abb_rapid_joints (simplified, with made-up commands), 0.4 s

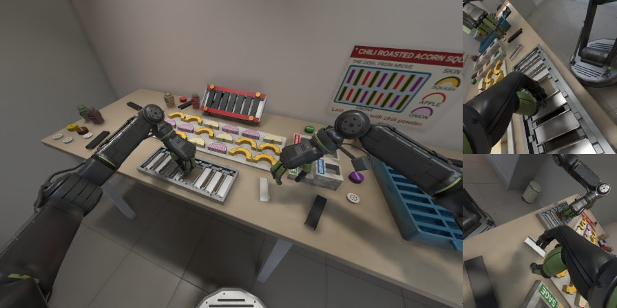R joints 65 56 -58 107 104 -77 -45, 425 -179 95, 3 -1 -100, -1 100 -1, 42, tips 14 18 124, 24 75 125, 6 75 125, -10 40 66, -22 39 59. L joints 64 28 -51 62 93 -99 -85, 527 175 24, 1 3 -100, 40 91 3, 0, tips 15 -40 124, 24 -54 125, 7 -53 125, -10 -43 56, -22 -41 51. Torso joints 420. Base. Head 0 44. Camera 106 -1 513, 72 0 -70, 0 -100 0
T_ROB_R: MoveAbsJ [64.6,55.6,-57.9,106.6,103.8,-76.6,-45.5], v10, fine, tool0;
T_ROB_R: g_MoveTo 42.1;
T_ROB_R: Set_thumb [14.4,18.2,124.4];
T_ROB_R: Set_index [23.6,75.3,125.2];
T_ROB_R: Set_middle [6.0,75.5,125.4];
T_ROB_R: Set_ring [-10.3,40.4,65.6];
T_ROB_R: Set_little [-21.6,38.6,59.3];
T_ROB_L: MoveAbsJ [64.2,28.3,-51.3,61.6,93.2,-98.8,-85.2], v10, fine, tool0;
T_ROB_L: g_MoveTo 0.0;
T_ROB_L: Set_thumb [15.1,-39.6,124.2];
T_ROB_L: Set_index [24.3,-53.6,125.0];
T_ROB_L: Set_middle [7.0,-53.0,125.2];
T_ROB_L: Set_ring [-10.0,-43.1,56.1];
T_ROB_L: Set_little [-21.9,-41.5,51.0];
Set_torso [420.0];
Set_base [0.0,0.0,0.0];
Set_head [0.0,44.0];

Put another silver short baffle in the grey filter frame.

T_ROB_R: g_MoveTo 41.8;
T_ROB_R: Set_thumb [14.5,18.1,124.4];
T_ROB_R: Set_index [23.6,75.4,125.2];
T_ROB_R: Set_ring [-10.3,40.4,65.4];
T_ROB_R: Set_little [-20.9,38.8,58.5];
T_ROB_L: MoveAbsJ [66.2,28.4,-50.3,62.8,94.0,-101.0,-82.8], v80, fine, tool0;
T_ROB_L: g_MoveTo 9.9;
T_ROB_L: Set_thumb [15.1,-32.6,124.2];
T_ROB_L: Set_index [24.2,-61.5,125.0];
T_ROB_L: Set_middle [6.9,-61.6,125.2];
T_ROB_L: Set_ring [-10.0,-42.6,58.6];
T_ROB_L: Set_little [-21.4,-40.0,53.0];
Set_base [0.1,-0.1,0.0];
